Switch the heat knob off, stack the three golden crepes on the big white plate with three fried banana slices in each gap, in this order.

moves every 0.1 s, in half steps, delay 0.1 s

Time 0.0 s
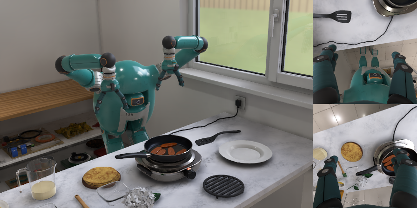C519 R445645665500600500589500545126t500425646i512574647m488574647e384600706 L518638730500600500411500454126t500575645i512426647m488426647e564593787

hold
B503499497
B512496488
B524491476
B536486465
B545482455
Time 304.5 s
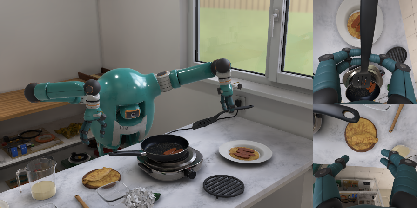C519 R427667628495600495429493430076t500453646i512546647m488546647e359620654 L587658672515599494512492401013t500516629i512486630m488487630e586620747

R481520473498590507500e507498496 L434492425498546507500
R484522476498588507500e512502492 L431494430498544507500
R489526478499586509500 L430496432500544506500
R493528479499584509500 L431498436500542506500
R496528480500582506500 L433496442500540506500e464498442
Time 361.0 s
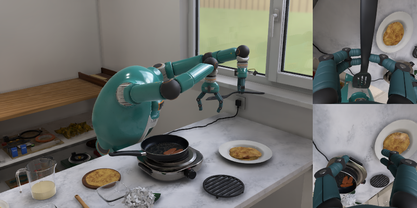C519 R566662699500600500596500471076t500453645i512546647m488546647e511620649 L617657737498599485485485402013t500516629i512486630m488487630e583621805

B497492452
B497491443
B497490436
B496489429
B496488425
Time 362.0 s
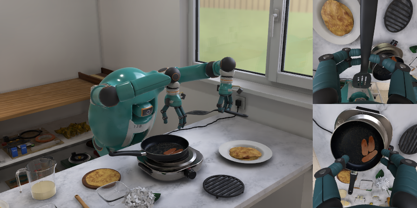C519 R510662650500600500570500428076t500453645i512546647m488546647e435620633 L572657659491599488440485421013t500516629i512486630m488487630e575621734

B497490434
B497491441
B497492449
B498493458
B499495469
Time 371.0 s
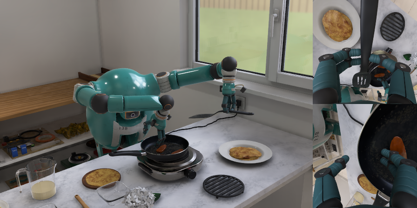C519 R491687671466589531565546440075t500453645i512546647m488546647e436632645 L584655662498598482450483415013t500516629i512486630m488487630e585623743

hold
hold
hold
hold
hold
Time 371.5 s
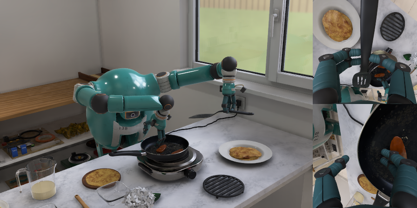C519 R491687671466589531565546440075t500453645i512546647m488546647e436632645 L584655662498598482450483415013t500516629i512486630m488487630e585623743

hold
hold
hold
hold
hold
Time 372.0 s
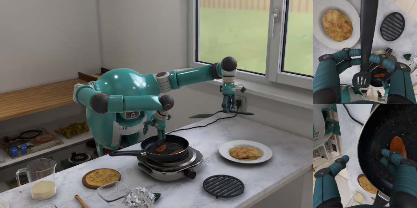C519 R491687671466589531565546440075t500453645i512546647m488546647e436632645 L584655662498598482450483415013t500516629i512486630m488487630e585623743

hold
hold
hold
hold
hold
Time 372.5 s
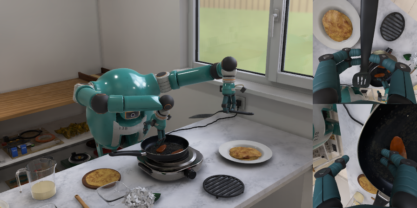C519 R491687671466589531565546440075t500453645i512546647m488546647e436632645 L584655662498598482450483415013t500516629i512486630m488487630e585623743

hold
hold
hold
hold
hold
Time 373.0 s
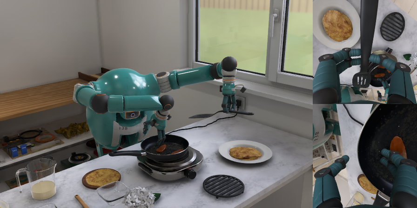C519 R491687671466589531565546440075t500453645i512546647m488546647e436632645 L584655662498598482450483415013t500516629i512486630m488487630e585623743

hold
hold
hold
hold
hold
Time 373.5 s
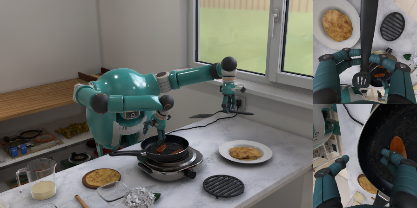C519 R491687671466589531565546440075t500453645i512546647m488546647e436632645 L584655662498598482450483415013t500516629i512486630m488487630e585623743

hold
hold
hold
hold
hold
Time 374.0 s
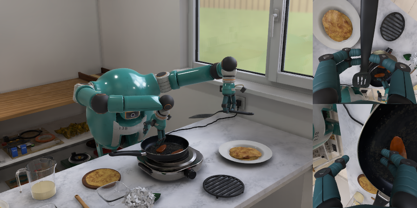C519 R491687671466589531565546440075t500453645i512546647m488546647e436632645 L584655662498598482450483415013t500516629i512486630m488487630e585623743

hold
hold
hold
hold
hold
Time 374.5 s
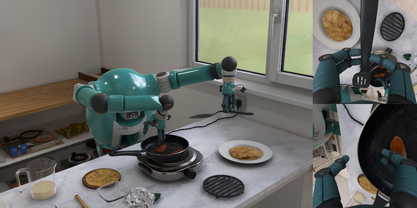C519 R491687671466589531565546440075t500453645i512546647m488546647e436632645 L584655662498598482450483415013t500516629i512486630m488487630e585623743

hold
hold
hold
Li500513493
hold
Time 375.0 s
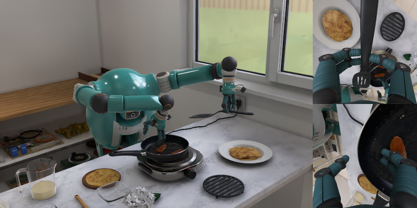C519 R491687671466589531565546440075t500453645i512546647m488546647e436632645 L584655662498598482450483415013t500516629i512486630m488487630e585623743

hold
hold
hold
R494502506493500492500 L483496487497500497500e496492495
R487504513484500484500 L465492471494498494500
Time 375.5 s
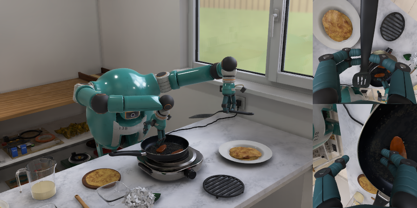C519 R491688671467589530566545439076t500453645i512546647m488546647e435632644 L584655662498598482450483415013t500516629i512486630m488487630e585622743

R480504517478500478500 L451486459491498492500
R479504519477500476500 L445486455491498490500
R482506521479500475500 L438490451487498487500
R482508521480500477500 L431498449487498485500
R483508518484500482500 L425508451485498486500
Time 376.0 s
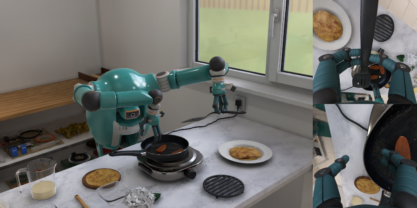C519 R487689675485598513572520434076t500453645i512546647m488546647e426628642 L572653651506596474450480416013t500516629i512486630m488487630e582621736

R486508515487500485500 L421516452485498486500
R487508513490500489500 L424526455485498486500
R489508510492500490500 L431536462487498487500e478504459
R494510506 L452552476491498490500
R499510503497500499500 L473564488
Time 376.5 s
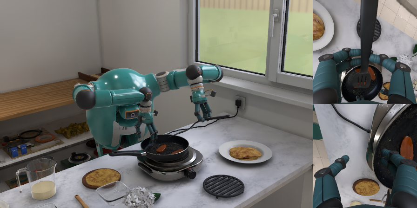C519 R484691679500600501574501432076t500453645i512546647m488546647e420626640 L550659638520590461449476418013t500516629i512486630m488487630e576623723

R502510499 L492566496
R505510496 L498556501
R503510497 L499544503
R503508497e500496500 L497536503
Re500498500 L490528508504500505500
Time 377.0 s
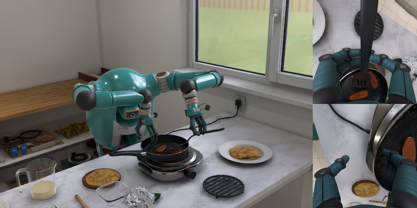C519 R484694679500600500574500432076t500453645i512546647m488546647e421627640 L548674637521589460449476418013t500516629i512486630m488487630e577629722

L483526514509500510500
L480524517513500513500
L478524518513500513500
L478522518510500511500
L478520518509500510500
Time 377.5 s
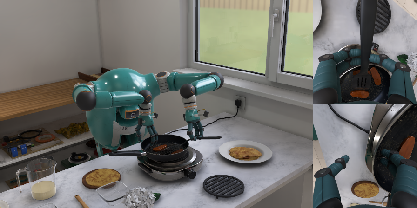C519 R484695678500600500574500432076t500453645i512546647m488546647e421627640 L544681641514594467451478416013t500516629i512486630m488487630e577631722

L482518514509502510500
L483516514507500508500
L483514514506500506500
L483510514506500506500
R502498499 L483508514
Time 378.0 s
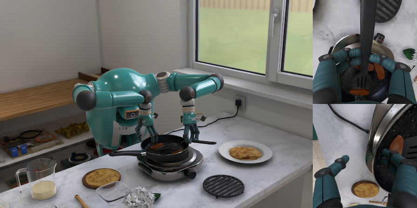C519 R485695678500600500574500432076t500453645i512546647m488546647e421627640 L538686645506597475452481414013t500516629i512486630m488487630e577634721

R503498497 L487504513503500503500
R511496490 L495504504509500510500
R518494484 L505504496514500517500
R518486484 L508506493516500518500
R515476487 L506506494516500518500
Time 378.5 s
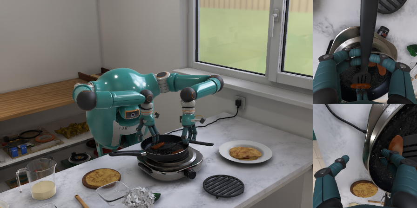C519 R487693676499600500574500432076t500453645i512546647m488546647e422626641 L537688647496599483454483413013t500516629i512486630m488487630e577635720

R508464493499500498500 L504500494516500518500
R500456500 L506496494516500516500
R490452508e491466505 L506492494513502515500
R483450514 L506490494508502510500
R479446519 L506486494504500507500
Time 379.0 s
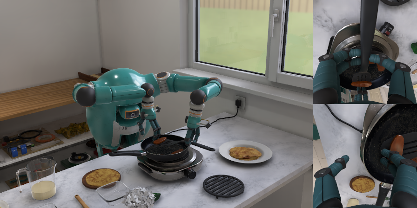C519 R488684675500600500574500432076t500453645i512546647m488546647e421621642 L538687646483598496456489411013t500516629i512486630m488487630e575637717

R475446525 L508484493
R473448526 L508484493503500501500
R474454523 L508486493503500501500
R483472514 L505492496
hold
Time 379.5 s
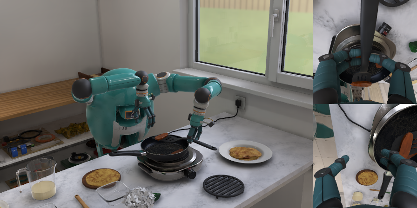C519 R481669682501600499574499432076t500453645i512546647m488546647e416612644 L540683644479598500456490411013t500516629i512486630m488487630e573636715

hold
hold
R500500500 L500498500
hold
L500498500
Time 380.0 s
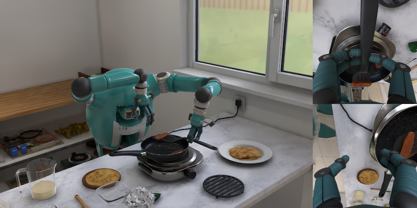C519 R480669682500600500574500432076t500453645i512546647m488546647e416612644 L540683644479598500456490411013t500516629i512486630m488487630e573636715

hold
hold
Li500512494m500512494
hold
hold
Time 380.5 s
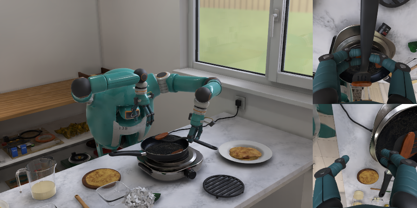C519 R480669682500600500574500432076t500453645i512546647m488546647e416612644 L540683644479598499456490411013t500516629i512486630m488487630e573636715

hold
hold
hold
hold
hold
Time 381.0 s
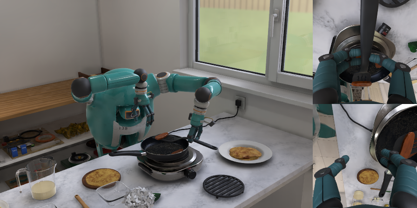C519 R480669682500600500574500432076t500453645i512546647m488546647e416612644 L540683644479598499456490411013t500516629i512486630m488487630e573636715

hold
hold
hold
hold
hold
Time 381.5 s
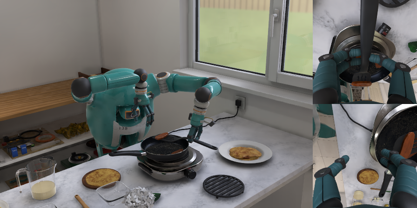C519 R480669682500600500574500432076t500453645i512546647m488546647e416612644 L540683644479598499456490411013t500516629i512486630m488487630e573636715

hold
hold
hold
hold
hold
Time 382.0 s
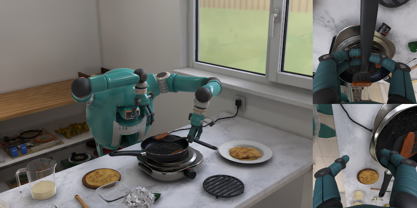C519 R480669682500600500574500432076t500453645i512546647m488546647e416612644 L540683644479598499456490411013t500516629i512486630m488487630e573636715

hold
hold
hold
hold
hold
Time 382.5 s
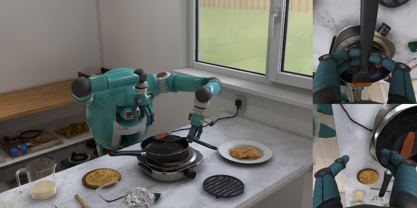C519 R480669682500600500574500432076t500453645i512546647m488546647e416612644 L540683644479598499456490411013t500516629i512486630m488487630e573636715

hold
hold
hold
hold
hold
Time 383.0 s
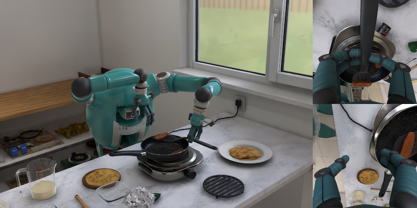C519 R480669682500600500574500432076t500453645i512546647m488546647e416612644 L540683644479598499456490411013t500516629i512486630m488487630e573636715

hold
hold
hold
hold
hold
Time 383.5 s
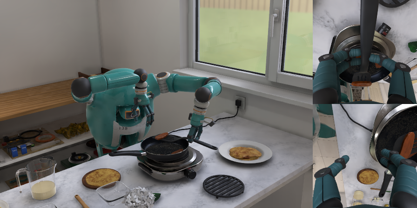C519 R480669682500600500574500432076t500453645i512546647m488546647e416612644 L540683644479598499456490411013t500516629i512486630m488487630e573636715

Lt500485490i500512495m500512493
hold
hold
hold
hold
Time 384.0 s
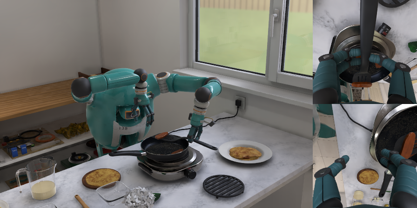C519 R480669682500600500574500432076t500453645i512546647m488546647e416612644 L540683644479598499456490411013t500516629i512486630m488487630e573636715

hold
hold
hold
hold
hold
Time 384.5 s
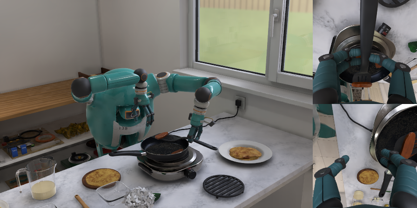C519 R480669682500600500574500432076t500453645i512546647m488546647e416612644 L540683644479598499456490411013t500516629i512486630m488487630e573636715

hold
hold
hold
hold
hold
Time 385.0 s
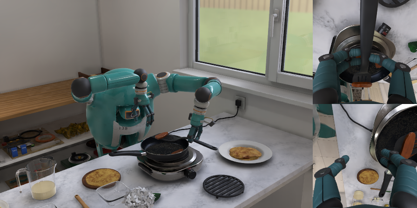C519 R480669682500600500574500432076t500453645i512546647m488546647e416612644 L540683644479598499456490411013t500516629i512486630m488487630e573636715

hold
hold
hold
hold
hold
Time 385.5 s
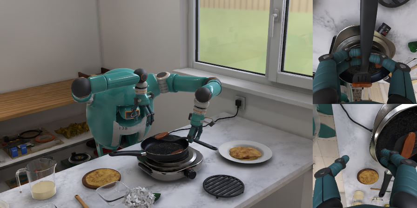C519 R480669682500600500574500432076t500453645i512546647m488546647e416612644 L540683644479598499456490411013t500516629i512486630m488487630e573636715

hold
hold
hold
L515500514500492500500e512490517
L533500529500482500500
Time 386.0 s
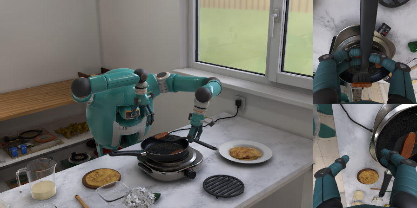C519 R480669682500600500574500432076t500453645i512546647m488546647e416612644 L540683644479598499456490411013t500516629i512486630m488487630e574635716

L548500545501474502500
L555502552501470502500
L562500555501466502500
L563500559501464502500
L564500561501464502500
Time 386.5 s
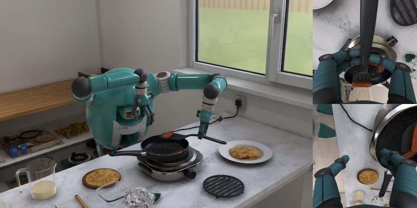C519 R480669682500600500574500432076t500453645i512546647m488546647e416612644 L554683657479598494482490402013t500516629i512486630m488487630e584633735

L563500559502464499500
L565502559502464499500
L563500559501466502500
L563500559501466502500
L563500559500464500500
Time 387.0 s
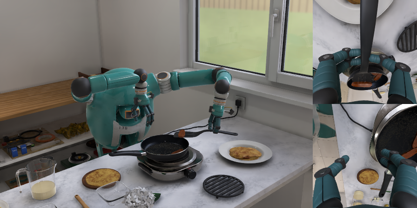C519 R480669682500600500574500432076t500453645i512546647m488546647e416612644 L572683673482598487516490402013t500516629i512486630m488487630e589630756

L563502559500464500500
L563502559501464502500
L563504557501464502500
L563506557500464500500
L562510555502464499500
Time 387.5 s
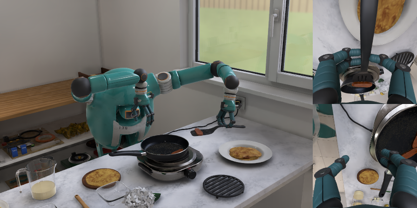C519 R480669682500600500574500432076t500453645i512546647m488546647e416612644 L587684687486597483545491411013t500516629i512486630m488487630e588626772

R503502497 L560514554502464499500
R522506482501500502500 L557518553500466500500
R540512468503500503500 L555522552500464500500
R552516458 L553530548500464500500
R554520453503500501500e533514504 L551536547500464500500
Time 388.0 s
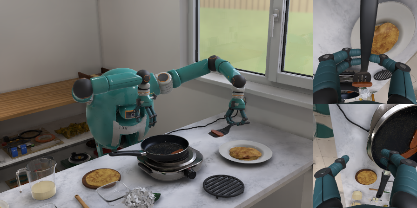C519 R486670678499600501574502432076t500453645i512546647m488546647e421615643 L605689703494598479574491434013t500516629i512486630m488487630e584620786

R556520452501500504500e535514505 L548540545502464499500
R556516452501500504500 L547542541502466499500
R556516452 L546540538501468497500
R556518452503500501500 L538540534503470497500
R556518452503500501500 L524530522510480491500
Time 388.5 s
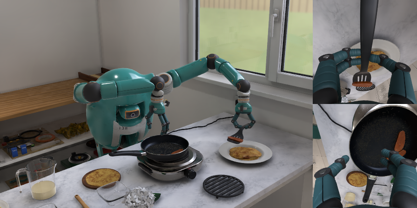C519 R500675666496600503573505432076t500453645i512546647m488546647e430619645 L617699713500598479590491457013t500516629i512486630m488487630e583620789

R557518454501500502500 L511522509518490486500
R553518455501500502500 L499508498525496481500
R546514460501500502500 L496494493527498481500
R528508476 L492480490525500481500
R510502492 L493472492522500482500
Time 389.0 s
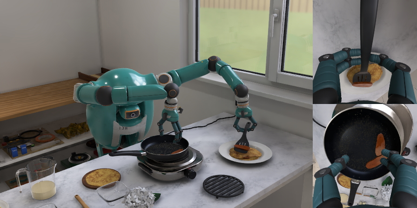C519 R514679654493600506573509432076t500453645i512546647m488546647e443625650 L620703716515599497592485465013t500516629i512486630m488487630e585623784

L496470495520500485500
L500472500518500486500
L507476508515500489500
L512480517512500492500
L516480522511500494500
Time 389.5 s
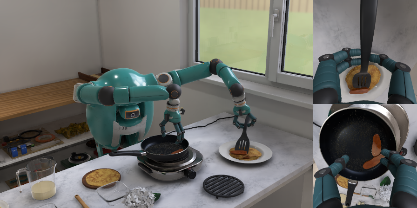C519 R515680653493600506573509432076t500453645i512546647m488546647e444625651 L621695717529594516590478461013t500516629i512486630m488487630e587625779

L516474524507500496500
L515458520502500499500
L512442517497500503500
L508438512493500504500
L507442508493500504500
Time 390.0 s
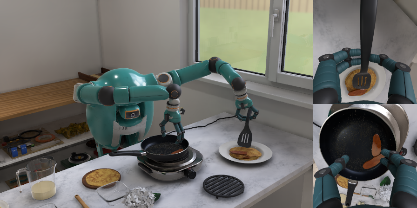C519 R515680653494600506573509432076t500453645i512546647m488546647e444625651 L624684722530594518589478461013t500516629i512486630m488487630e585621784

L504466505
L501488502
hold
hold
hold
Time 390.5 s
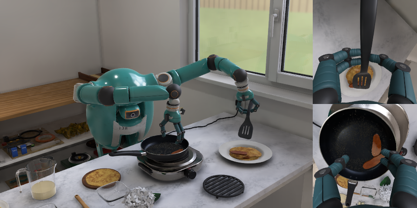C519 R515680653494600506573509432076t500453645i512546647m488546647e444625651 L625678723529595516590479461013t500516629i512486630m488487630e584620785

hold
L500502500
hold
L500502500
hold
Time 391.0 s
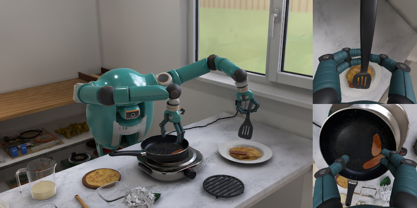C519 R515680653494600506573509432076t500453645i512546647m488546647e444625651 L625679723529594516590479461013t500516629i512486630m488487630e584620785

hold
hold
hold
hold
hold
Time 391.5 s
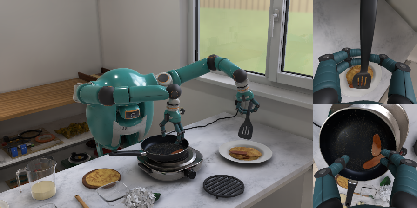C519 R515680653494600506573509432076t500453645i512546647m488546647e444625651 L625679723529594516590479461013t500516629i512486630m488487630e585620785

hold
hold
hold
hold
Lt500486491i500513493
